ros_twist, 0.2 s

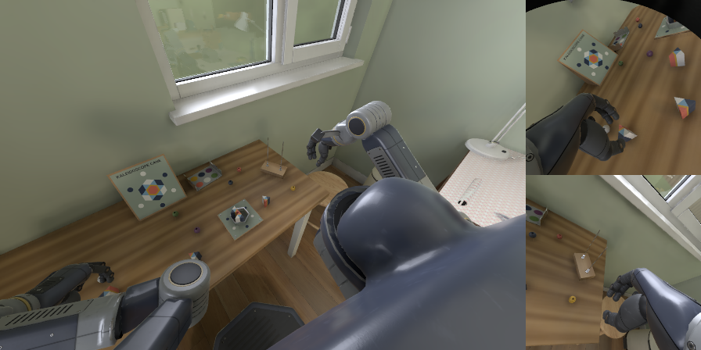R 347 -480 923, 0 0 -100, 94 -35 0, 23, tips 15 28 125, 24 66 125, 7 66 125, -10 40 66, -21 39 59. L 419 212 814, 0 -1 -100, -80 59 0, 35, tips 15 -22 124, 24 -71 126, 6 -72 126, -10 -40 66, -21 -39 59. Base. Camera 96 -51 1327, 55 -43 -72, -61 -79 0

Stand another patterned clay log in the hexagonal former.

right_twist: {linear: {x: -0.001, y: -0.002, z: 0.000}, angular: {x: 0.00, y: 0.00, z: 0.00}}
right_gripper: {position: 0.023}
right_thumb: {thumb_x: 0.000, thumb_y: 0.000, thumb_z: 0.000}
right_index: {index_x: 0.000, index_y: 0.000, index_z: 0.000}
right_middle: {middle_x: 0.000, middle_y: 0.000, middle_z: 0.000}
right_ring: {ring_x: 0.000, ring_y: 0.000, ring_z: 0.000}
right_little: {little_x: 0.000, little_y: 0.000, little_z: 0.000}
left_twist: {linear: {x: -0.002, y: 0.001, z: -0.003}, angular: {x: 0.00, y: 0.00, z: 0.00}}
left_gripper: {position: 0.034}
left_thumb: {thumb_x: 0.000, thumb_y: 0.000, thumb_z: 0.000}
left_index: {index_x: 0.000, index_y: 0.000, index_z: 0.000}
left_middle: {middle_x: 0.000, middle_y: 0.000, middle_z: 0.000}
left_ring: {ring_x: 0.000, ring_y: 0.000, ring_z: 0.000}
left_little: {little_x: 0.000, little_y: 0.000, little_z: 0.000}
cmd_vel: {linear: {x: 0.000, y: 0.000}, angular: {z: 0.00}}
